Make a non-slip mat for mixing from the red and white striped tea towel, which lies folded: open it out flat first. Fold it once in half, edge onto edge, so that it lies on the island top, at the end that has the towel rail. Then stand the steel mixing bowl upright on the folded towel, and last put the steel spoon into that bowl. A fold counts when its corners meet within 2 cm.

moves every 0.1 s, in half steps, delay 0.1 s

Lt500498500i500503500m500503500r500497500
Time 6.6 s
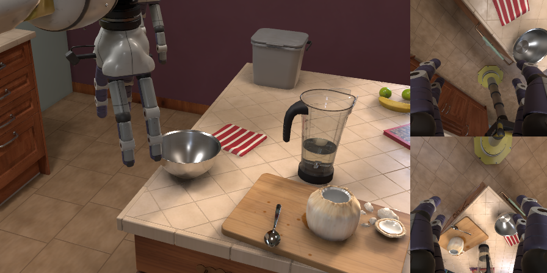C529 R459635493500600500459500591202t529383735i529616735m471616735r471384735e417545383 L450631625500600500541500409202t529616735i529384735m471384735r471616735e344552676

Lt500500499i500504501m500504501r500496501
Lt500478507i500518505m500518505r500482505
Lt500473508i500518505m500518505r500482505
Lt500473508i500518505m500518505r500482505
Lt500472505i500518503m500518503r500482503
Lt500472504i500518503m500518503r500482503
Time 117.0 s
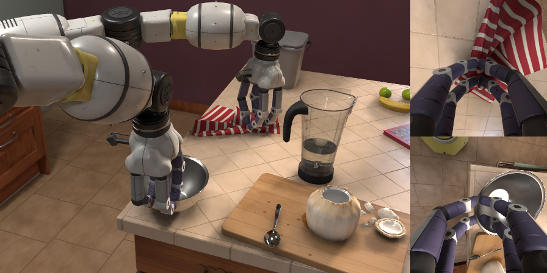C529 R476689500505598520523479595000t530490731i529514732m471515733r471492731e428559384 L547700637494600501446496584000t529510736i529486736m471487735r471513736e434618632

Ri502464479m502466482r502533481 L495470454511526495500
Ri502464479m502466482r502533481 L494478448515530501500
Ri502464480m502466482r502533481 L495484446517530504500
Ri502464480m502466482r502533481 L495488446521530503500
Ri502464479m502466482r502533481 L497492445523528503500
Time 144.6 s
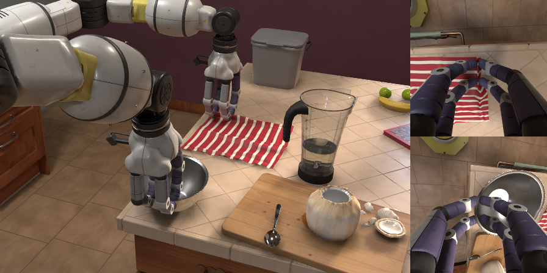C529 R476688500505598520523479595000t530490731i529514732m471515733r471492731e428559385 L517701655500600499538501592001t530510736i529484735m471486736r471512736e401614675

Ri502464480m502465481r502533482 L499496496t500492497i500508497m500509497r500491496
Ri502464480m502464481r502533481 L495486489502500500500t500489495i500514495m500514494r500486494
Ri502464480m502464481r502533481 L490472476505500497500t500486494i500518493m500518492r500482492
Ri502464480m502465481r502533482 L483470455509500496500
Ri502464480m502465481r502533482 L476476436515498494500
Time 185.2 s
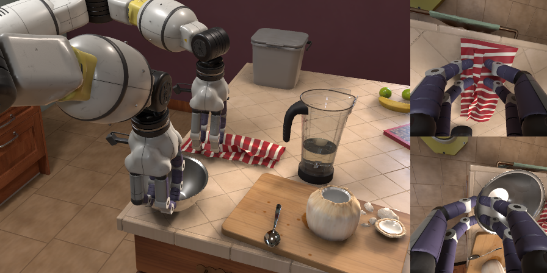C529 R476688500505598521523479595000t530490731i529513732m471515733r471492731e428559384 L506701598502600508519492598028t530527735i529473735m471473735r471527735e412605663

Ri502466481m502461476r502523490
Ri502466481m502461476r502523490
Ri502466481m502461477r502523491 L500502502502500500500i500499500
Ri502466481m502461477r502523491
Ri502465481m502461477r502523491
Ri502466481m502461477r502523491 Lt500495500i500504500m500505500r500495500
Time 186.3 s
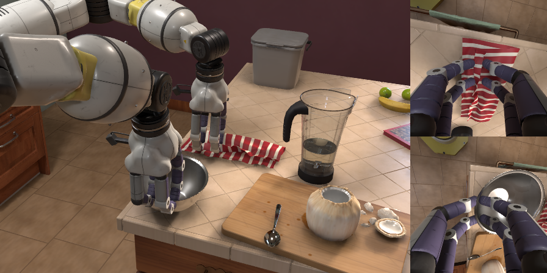C529 R476688500505598521523479595000t530490731i529513732m471515733r471492731e428559384 L506701597502600508519492598016t530520735i529478734m471479734r471520735e412605662

Ri502466481m502461477r502523491 L501500494t500495500i500504500m500505500r500494500
Ri502466481m502461477r502523491 L501500494502500500500t500495500i500504500m500505500r500494500
Ri502466481m502461477r502523491 L499500494502500500500t500495500i500504500m500505500r500494500
Ri502466481m502461477r502523491 Lt500495500i500504500m500505500r500494500
Ri502466481m502461477r502523491 Lt500495500i500504500m500505500r500494500
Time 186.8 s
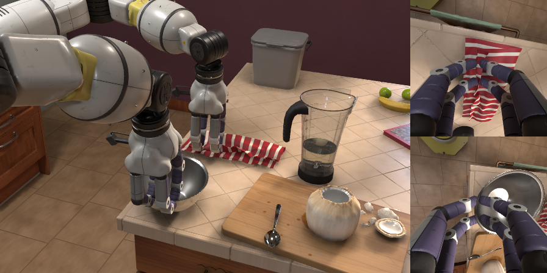C529 R476688500505598521523479595000t530490731i529513732m471515733r471492731e428559384 L506701595502599510518490598003t530513735i529484734m471486735r471513735e413605661

Ri502466481m502461477r502523491 Lt500495500i500504500m500506499r500493499
Ri502466481m502461477r502523491 Lt500495500i500505500m500503499r500497499
Ri502466481m502461477r502523491 L500502500i500505500r500497498
Ri502466481m502461477r502523491 Li500506499
Ri502466481m502461477r502523490 Li500508499
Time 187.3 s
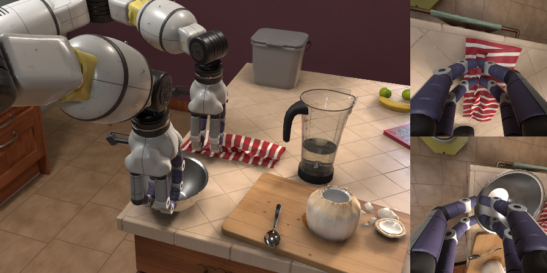C529 R476688500505598521523479595000t530490731i529513732m471515733r471492731e428559384 L506701595502599510518490598000t530508736i529487736m471486736r471512736e413605661

Ri502466481m502461477r502523490
Ri502466481m502461477r502523490 L500500500t500494497i500507497m500507497r500492497
Ri502466481m502461477r502523491 L500498500t500490495i500512494m500513495r500487494
Ri502466481m502461477r502523491 L498494499t500486494i500517492m500517493r500482492
Ri502466481m502461477r502523491 L495490495502502500500
Ri502466481m502461477r502523490 L490490492506504499500e501484494
Ri502466481m502461477r502523490 L485494489508504498500e502482491
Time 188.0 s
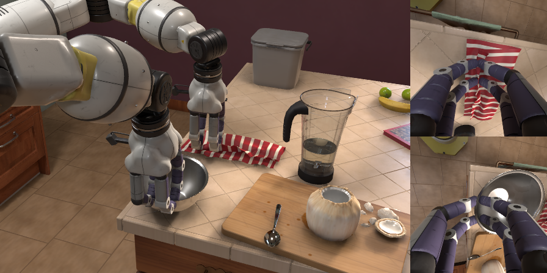C529 R476688500505598521523479595000t530490731i529513732m471515733r471492731e428559384 L505699595503599511519489597000t530507736i529488736m471487735r471512736e413604661

Ri502466481m502461477r502523490 L485494487508506498500t500488494
Ri502466481m502461477r502523491 L483496488510508500500
Ri502466481m502461477r502523490 L481498488510508500500
Ri502466481m502461477r502523490 L482500486510508498500
Ri502466481m502461477r502523490 L487498489508506498500
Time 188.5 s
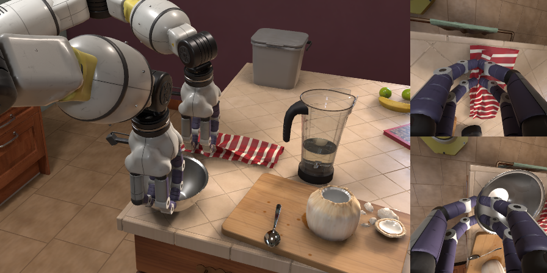C529 R476688500505598521523479595000t530490731i529513732m471515732r471492731e428559384 L500698591507598520526479594000t530507735i529488736m471487735r471512736e413600659

Ri502466481m502461477r502523490 L490498492504504501500
Ri502466481m502461477r502523490 L495500495502502501500
Ri502466481m502461477r502523490 L498502499
Ri502466481m502461477r502523490
Ri502466481m502461477r502523490
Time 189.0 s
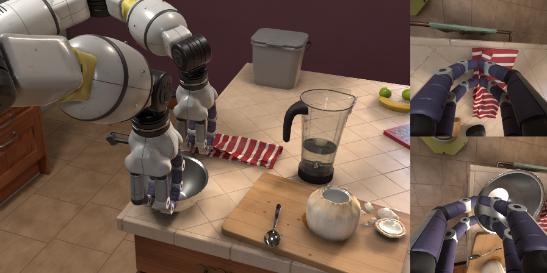C529 R476688500505598521523479595000t530490731i529513732m471515732r471492731e428559384 L498698590507597523528476593000t530507735i529488736m471487735r471512736e414599658

Ri502466481m502461477r502523490
Ri502466481m502461477r502523490
Ri502466481m502461477r502523490 Lt500491495i500514493m500514494r500485493
Ri502466481m502461477r502523490 Lt500502497i500503496m500503496r500497496
Rt499524487i502466481m502461477r502523490 L500500500t500515499i500490498m500491499r500510498
Ri502466481m502461477r502523490 Lt500518500i500485500m500486500r500515499
Ri502465481m502461477r502523491 Lm500485501r500516501
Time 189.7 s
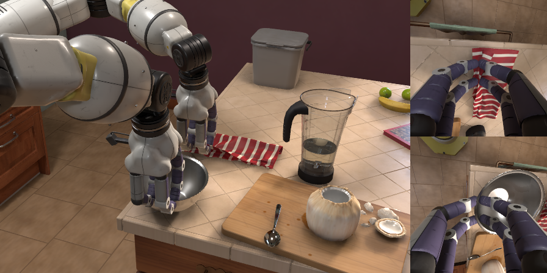C529 R476688500505598521523479595000t530490731i529513732m471515732r471492731e428559384 L498698590507597523528476593000t530512734i529487733m471486733r471513733e414599658

Ri502465481m502461477r502523491 Lm500492500r500508501
Ri502465481m502461477r502523491 Li500498500m500498500
Ri502465481m502461477r502523490
Ri502465481m502461477r502523490
Ri502465481m502461477r502523490 L500500498
Ri502465481m502461477r502523490 L499500496
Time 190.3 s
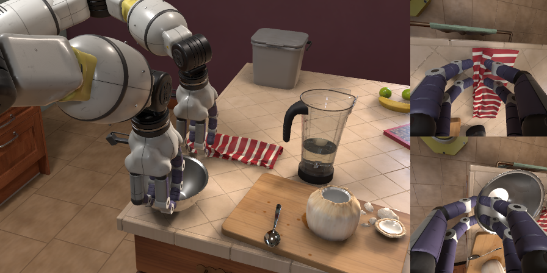C529 R476688500505598521523479595000t530490731i529513732m471515732r471492731e428559384 L498698590507597523528476593027t530527735i529474735m471473734r471527734e414599658

Ri502465481m502461477r502523490 L499500496
Ri502465481m502461477r502523490 L499496496498500500500
Ri502465481m502461477r502523490 L499488496494502501500
Ri502465481m502461477r502523490 L500478500490502502500
Ri502465481m502461477r502523490 L500468508485502506500
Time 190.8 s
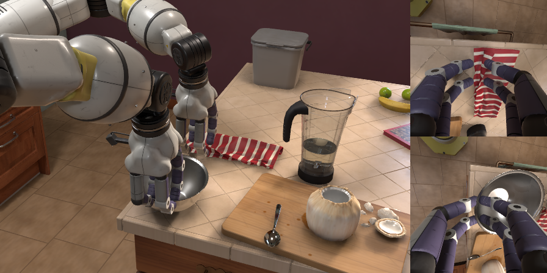C529 R476688500505598521523479595000t530490731i529513732m471515732r471492731e428559384 L498697589507598521528478593027t530527735i529473735m471473734r471527734e414599658

Ri502465481m502461477r502523490 L502472524481502507500
Ri502465481m502461477r502523490 L504484542481502507500
Ri502465481m502461477r502523490 L505496556483502506500
Ri502465481m502461477r502523490 L505504563484502504500e466516539
Ri502465481m502461477r502523490 L505508554488502503500
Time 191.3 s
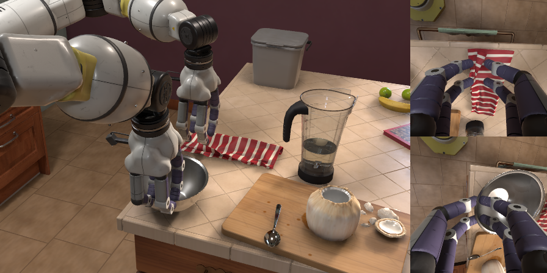C529 R476688500505598521523479595000t530490731i529513732m471515732r471492731e428559384 L498691596502600506531494595027t530527735i529473735m471473734r471527734e406602667

Ri502465481m502461477r502523490 L504510534
Ri502465481m502461477r502523490 L502508518498500500500
Ri502465481m502461477r502523490 L501504504
Ri502465481m502461477r502523490
Ri502465481m502461477r502523490
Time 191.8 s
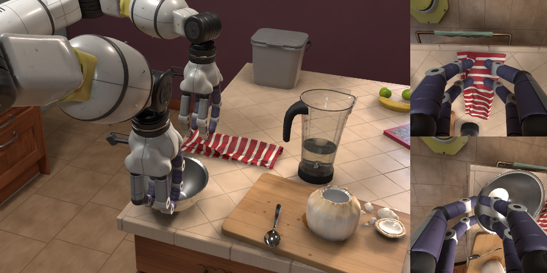C529 R476688500505598521523479595000t530490731i529513732m471515732r471492731e428559384 L499693605500600499532501595027t530527735i529473735m471473734r471527734e402605672

Ri502465481m502461477r502523490
Ri502465481m502461477r502523490 L502504501
Ri502465481m502461477r502523490 L510508506498504500500
Ri502465481m502461477r502523490 L517516510498508500500
Ri502465481m502461477r502523490 L527526516496510501500
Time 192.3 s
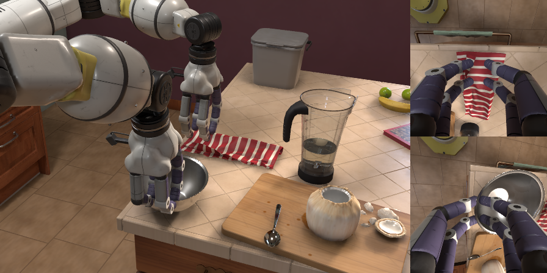C529 R476688500505598521523479595000t530490731i529513732m471515732r471492731e428559384 L500694605500600499533501594027t530527735i529473735m471473734r471527734e402605672

Ri502465481m502461477r502523490 L524530515496510501500
Ri502465481m502461477r502523490 L519528510498506500500
Ri502465481m502461477r502523490 L509522504500504500500
Ri502465481m502461477r502523490 L504512501
Ri502465481m502461477r502523490 L500506500
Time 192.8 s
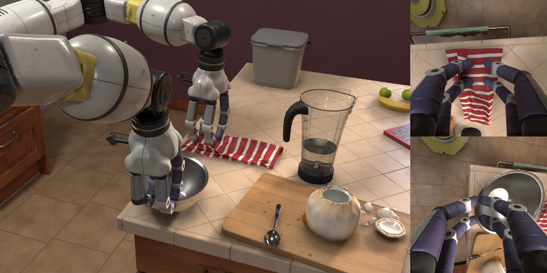C529 R476688500505598521523479595000t530490731i529513732m471515732r471492731e428559384 L505701608498600496540504591027t530527735i529473735m471473734r471527734e405609670

Ri502465481m502461478r502523491
Ri502465481m502461478r502523491 L500502500
Ri502465481m502461477r502523490
Ri502465481m502461477r502523490
Ri502465481m502461477r502523490 L500502498t500514500i500488500m500488500r500513500
Ri502465481m502461477r502523490 L499502496t500529499i500476500m500476500r500528500
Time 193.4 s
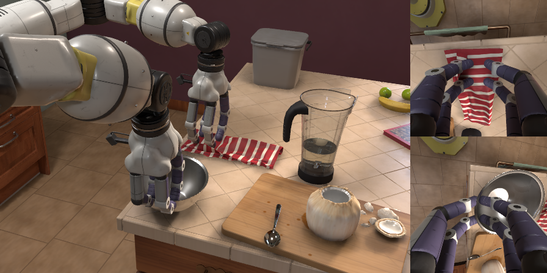C529 R476688500505598521523479595000t530490731i529513732m471515732r471492731e428559384 L505701608498600497540504591027t530526735i529473735m471473734r471527734e405609671

Ri502465481m502461477r502523490 L499502494t500544498i500466500m500466500r500544498
Ri502465481m502461477r502523490 L497504495t500541497i500473500m500474500r500543497
Ri502465481m502461477r502523490 L497504495500500500500t500517499r500533497
Ri502465481m502462477r502523490 L497502497t500496501m500494500r500519498
Ri502465481m502462477r502523490 L499500496500500500500t500488502r500508500
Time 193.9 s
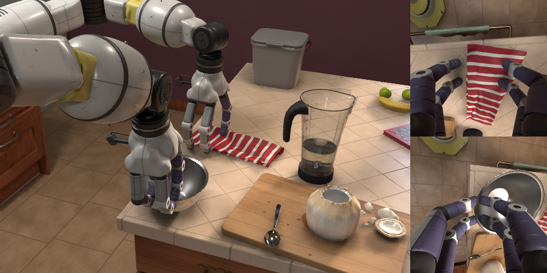C529 R476688500505598521523479595000t530490731i529513732m471515732r471492731e428559384 L504701606499600497540503591112t530576732i529438735m471438735r471576732e405609671

Ri502465481m502462477r502523490 L499500494t500495502i500506500m500506500r500499502
Ri502465481m502461477r502523490 L498502492t500486500i500525497m500525497r500470502
Ri502465481m502461477r502523490 L499502494500500500500t500475496i500541491m500541491r500450497
Ri502465481m502462477r502523490 L497502495t500469494i500542489m500542489r500448493
Ri502465481m502462477r502523490 L497502495500500500500t500476496i500528493m500528493r500465494
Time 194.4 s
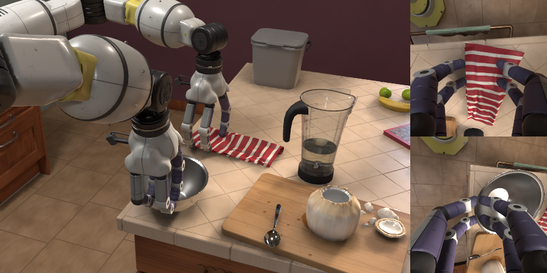C529 R476688500505598521523479595000t530490731i529513732m471515732r471492731e428559384 L504701605499600498540502591055t530548732i529467729m471468729r471547732e405609670

Ri502465481m502462477r502523490 L497500495t500519503i500464507m500464507r500523504
Ri502465481m502462477r502523490 L499500494t500529505i500454510m500453510r500535507
Ri502465481m502462478r502523491 L499500494
Ri502465481m502462478r502523491 L499500494t500509501r500514501
Ri502465481m502462478r502523490 L497502497m500496500r500508501
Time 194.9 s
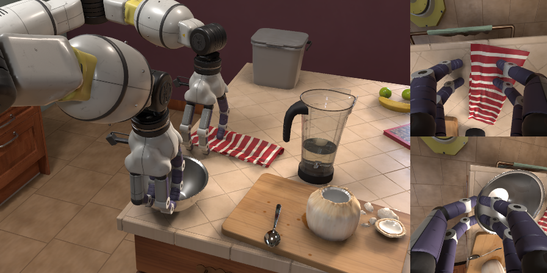C529 R476688500505598521523479595000t530490731i529513732m471515732r471492731e428559384 L503701603500600498540502591096t530562734i529441735m471440735r471559734e405609670

Ri502465481m502462478r502523490 L497502497r500506500
Ri502465481m502462478r502523490 L497502495
Ri502465481m502462478r502523490 L499504494r500503500
Ri502465481m502462478r502523490 L499502494
Ri502465481m502462478r502523490 L497502495r500500501
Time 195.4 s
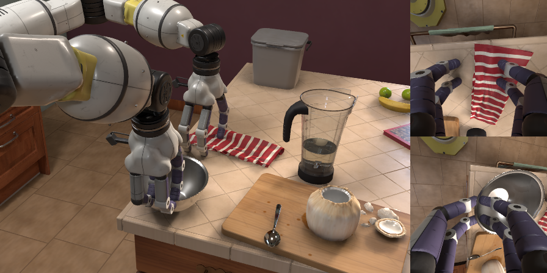C529 R476688500505598521523479595000t530490731i529513732m471515733r471492731e428559384 L502701602500600498540502592101t530564735i529437735m471437735r471567734e405609670

Ri502465481m502462478r502523490 L496500493500500500500r500499501
Ri502465481m502462478r502523490 L497492495r500497500
Ri502465481m502462478r502523490 L499480496
Ri502465481m502462478r502523490 L500466498r500497500
Ri502465481m502462478r502523490 L502460500r500498500e497478497
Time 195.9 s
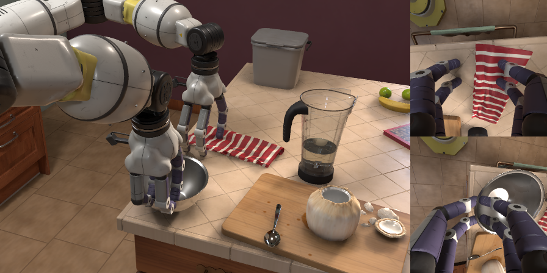C529 R476688500505598521523479595000t530490731i529513732m471515733r471492731e428559384 L501699600500600499540501592102t530564735i529437735m471437735r471566735e405608670

Ri502465481m502462478r502523490 L503462503
Ri502465481m502462478r502523490 L503472505
Ri502465481m502462478r502523490
Ri502465481m502462478r502523490 L500500500
Ri502465481m502462478r502523490
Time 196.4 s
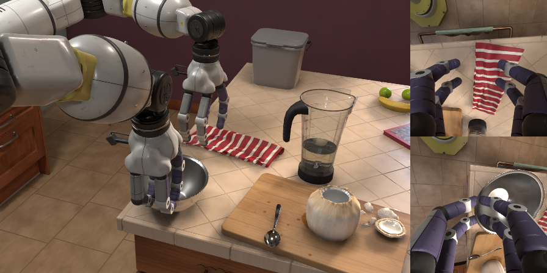C529 R476688500505598521523479595000t530490731i529513732m471515733r471492731e428559384 L502691601500600498540502592102t530564735i529437735m471437735r471564735e405604669

Ri502465481m502462478r502523490
Ri502465481m502462478r502523490 L502500500500496500500t500512500i500487500m500488500r500512500
Ri502465481m502462478r502523490 L506498501500490500500t500523500i500475500m500476500r500524500
Ri502465481m502462478r502523490 L511496502500482500500t500528500i500466500m500466500r500534500
Ri502465481m502462478r502523490 L515496501500474500500t500535499i500463499m500463499r500537499
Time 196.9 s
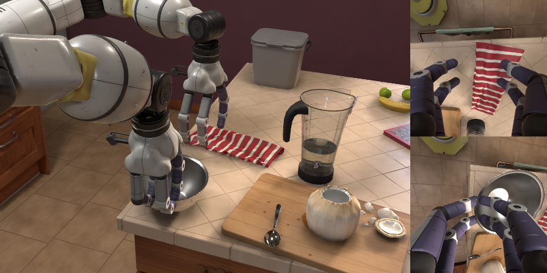C529 R476688500505598521523479595000t530490731i529513732m471515733r471492731e428559384 L503691601500600498535502594136t530581735i529420735m471420735r471581735e405604669

Ri502465481m502462478r502523490 L518494500500466500500t500527501i500474500m500474500r500526500
Ri502465481m502462478r502523490 L520494499502464500500i500482499m500482499r500518499
Ri502465481m502462478r502523490 L523492501502464500500t500507501
Ri502465481m502462478r502523490 L523492501502466500500t500506499
Ri502465481m502462478r502523490 L521494501502466500500
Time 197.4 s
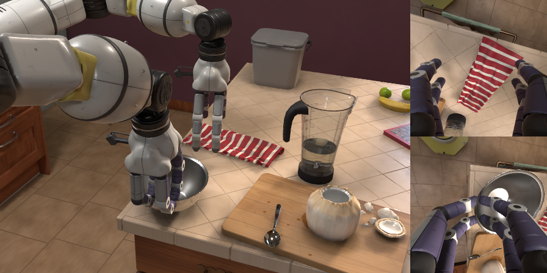C529 R476688500505598521523479595000t530490731i529513732m471515733r471492731e428559384 L507689601500600499506501600202t530614736i529384735m471384735r471616734e408602666

Ri502465481m502462478r502523490 L520498499500464500500t500501499e511488485
Ri502465481m502462478r502523490 L520500499500464498500
Ri502465481m502462478r502523490 L521500501501466498500
Ri502465481m502462478r502523490 L521502501502466500500
Rt498524486i502465481m502462478r502523490 L522502499500466500500
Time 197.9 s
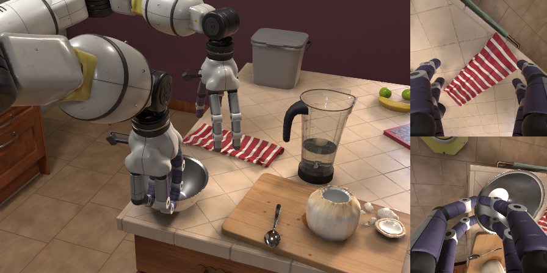C529 R476688500505598521523479595000t530490731i529513732m471515733r471492731e428559384 L513688601500600500471500596202t530617735i529383734m471383734r471617734e411600661

Ri502465481m502462478r502523490 L520502499500466498500
Ri502465481m502462478r502523490 L521502501500466498500
Ri502465481m502462478r502523490 L521502501500466498500
Ri502465481m502462478r502523490 L521504501500466500500
Ri502465481m502462478r502523490 L519504502502466500500
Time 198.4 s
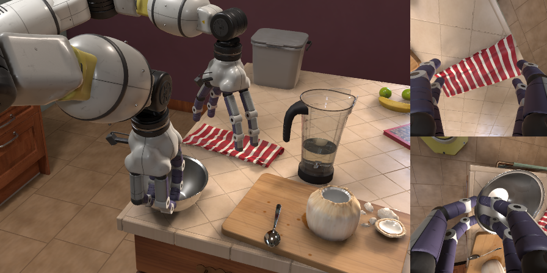C529 R476688500505598521523479595000t530490731i529513732m471515733r471492731e428559384 L519689601500600499440501580202t530617734i529383734m471383734r471617734e415600657

Ri502465481m502462478r502523490 L521502501501466498500
Ri502465481m502462478r502523490 L517504494500472498500e507468478
Ri502465481m502462478r502523490 L511506493500482500500e501422461
Ri502465481m502462478r502523490 L506498501501490498500e494410460
Ri502465481m502462478r502523490 L504492507501494498500
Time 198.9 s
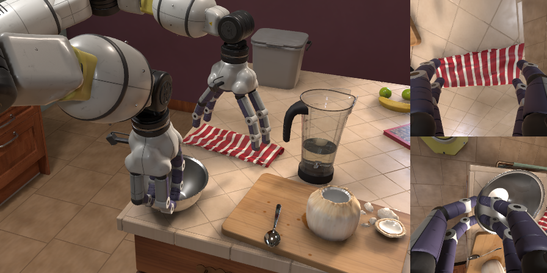C529 R476688500505598520523479595000t530490731i529513732m471515733r471492731e428559384 L523691600500600500420500560202t530617734i529383734m471383734r471617734e418593650

Ri502465481m502462478r502523490 Le495482495
Ri502465481m502462478r502523490
Ri502465481m502462478r502523490
Ri502465481m502462478r502523490 L500502498
Ri502465481m502462478r502523490 L500512500
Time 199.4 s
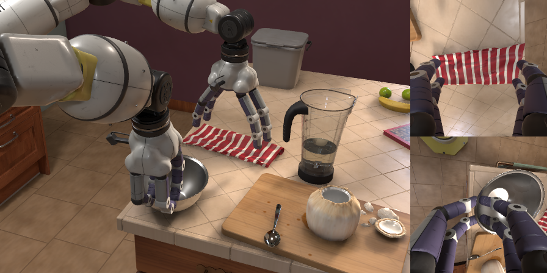C529 R476688500505598521523479595000t530490731i529513732m471515733r471492731e428559384 L524689601501600500419500558202t530617734i529383734m471383734r471617734e417586647

Ri502465481m502462478r502523490 L500526500
Ri502465481m502462478r502523490 L500542500
Ri502465481m502462478r502523490 L500546500
Ri502465481m502462478r502523490 L502542500
Ri502465481m502462478r502523490 L502530500
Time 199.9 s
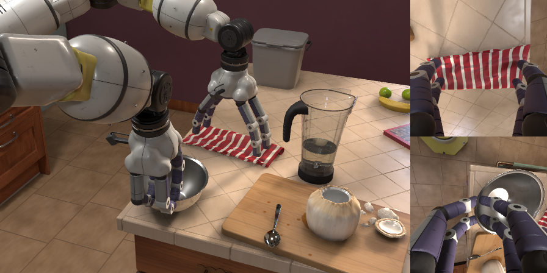C529 R476688500505598521523479595000t530490731i529513732m471515733r471492731e428559384 L524697601500600500419500558202t530617734i529383734m471383734r471617734e418589648

Ri502465481m502462478r502523490 L500516500
Ri502465481m502462478r502523490 L498508500
Ri502465481m502462478r502523490
Ri502465481m502462478r502523490
Ri502465481m502462478r502524490
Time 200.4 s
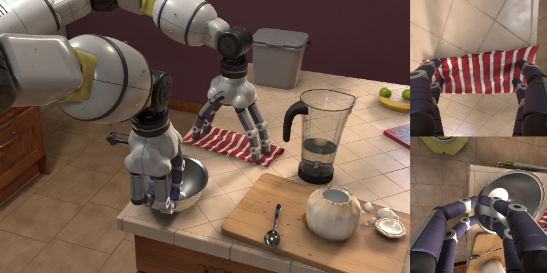C529 R476688500505598521523479595000t530490731i529513732m471515733r471492731e428559384 L524702601501600500419500558202t530617734i529383734m471383734r471617734e418591648

Ri502465481m502462478r502524490 Lt500499500
Ri502465481m502462478r502523490 L502502500500502500500
Ri502465481m502462478r502523490 L500502500500508500500
Ri502465481m502462478r502524490 L500502498500516500500e500496498
Ri502465481m502462478r502524490 L497502497500526500500
Ri502465481m502462478r502524490 L496500493500532500500
Ri502465481m502462478r502524490 L494502493500534500500
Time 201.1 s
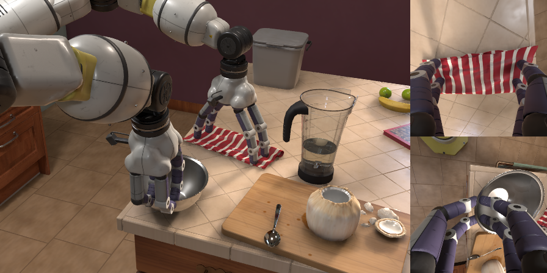C529 R476688500505598521523479595000t530490731i529513732m471515733r471492731e428559384 L523702600500600500429500570202t530617734i529383734m471383734r471617734e418591648

Ri502465481m502462478r502524490 L492502492500534500500
Ri502465481m502462478r502524490 L489502490500534500500
Ri502465481m502462478r502524490 L487502491500534500500
Ri502465481m502462478r502524490 L483502490500534500500
Ri502465481m502462478r502524490 L479502489500534500500
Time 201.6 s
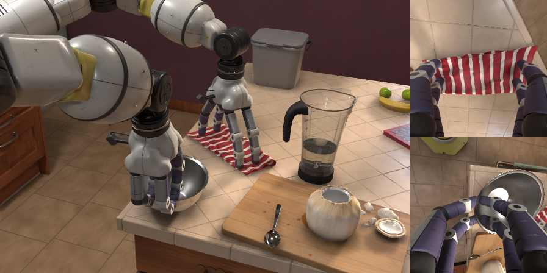C529 R476688500505598521523479595000t530490731i529513732m471515733r471492731e428559384 L520702598501600500456500590202t530617734i529383734m471383734r471617734e417592651

Ri502465481m502462478r502524490 L476502487500536500500
Ri502465481m502462478r502524490 L475502490499534502500
Ri502465481m502462478r502524490 L471502491499534502500
Ri502465481m502462478r502524490 L469502489500534500500
Ri502465481m502462478r502524490 L468500487500534500500t499500500
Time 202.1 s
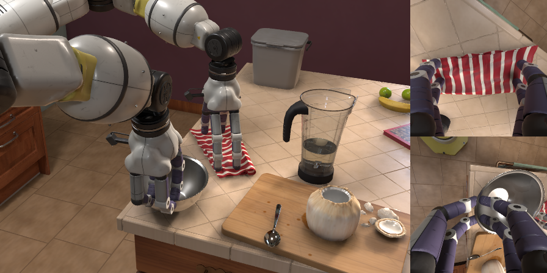C529 R476688500505598521523479595000t530490731i529513732m471515733r471492731e428559384 L514702595501600500486500599202t530617734i529383734m471383734r471617734e414593654

Ri502465481m502462478r502524490 L467502490499534502500t499501501i500501501e487496514
Ri502465481m502462478r502524490 L469502489499534502500
Ri502465481m502462478r502524490 L470500489500534502500
Ri502465481m502462478r502524490 L476502487500534502500t501499500
Ri502465481m502462478r502524490 L483502490499534502500t501498499
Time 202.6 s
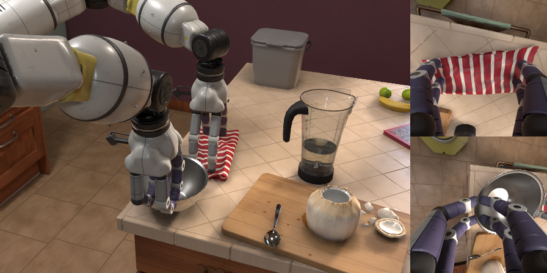C529 R476688500505598521523479595000t530490731i529513732m471515733r471492731e428559384 L505702592501600500520500598202t529618735i529383735m471383734r471617734e411592658

Ri502465481m502462478r502524490 L485504489499534502500t501499499
Ri502465481m502462478r502524490 L487502491500530500500i500501500
Ri502465481m502462478r502524490 L492502492500522500500
Rt499523487i502465481m502462478r502524490 L496502493500514500500
Ri502465481m502462478r502524490
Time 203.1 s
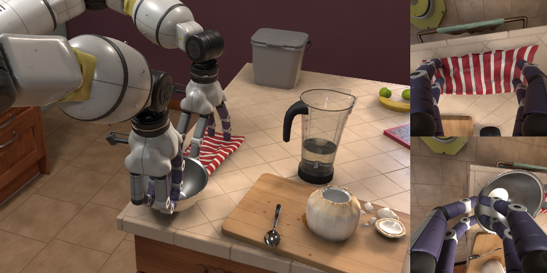C529 R476688500505598521523479595000t530490731i529513732m471515733r471492731e428559384 L501702589500600499548500588202t530617734i529384735m471383734r471617734e410593660

Ri502465481m502462478r502524490
Ri502465481m502462478r502524490
Ri502465481m502462478r502524490
Ri502465481m502462478r502524490 L500500500
Ri502465481m502462478r502524490 Lt499500500i500500499
Ri502465481m502462478r502524490 L500496500
Ri502465481m502462478r502524490 L500490500
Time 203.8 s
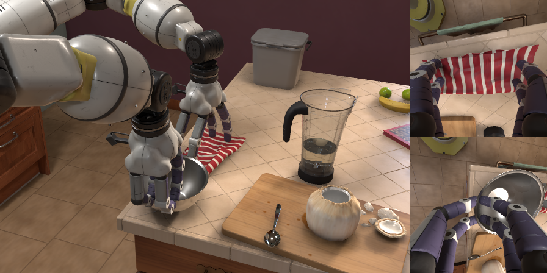C529 R476688500505598521523479595000t530490731i529513732m471515733r471492731e428559384 L501702589500600499550500587202t529617734i529384734m471383734r471617734e410593660

Ri502465481m502462478r502524490 L500482502i500499500
Ri502465481m502462478r502524490 L501470504
Ri502465481m502462478r502524490 L503456505
Ri502465481m502462478r502524490 L505442511e491474498
Ri502465481m502462478r502524490 L506432517e489472498
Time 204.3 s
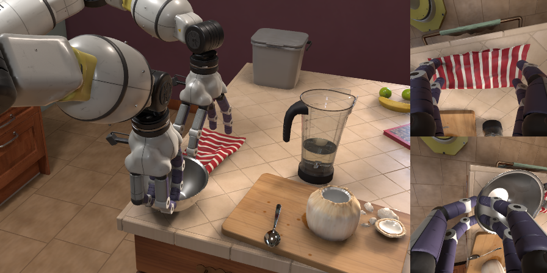C529 R476688500505598521523479595000t530490731i529513732m471515733r471492731e428559384 L501693589501600499550500587202t529617734i529383734m471383734r471617734e408591661

Ri502465481m502462478r502524490 L507426521e487472499
Ri502465481m502462478r502524490 L507436521e491476496
Ri502465481m502462478r502524490 L506450517
Ri502465481m502462478r502524490 L504474509
Ri502465481m502462478r502524490 L503488503
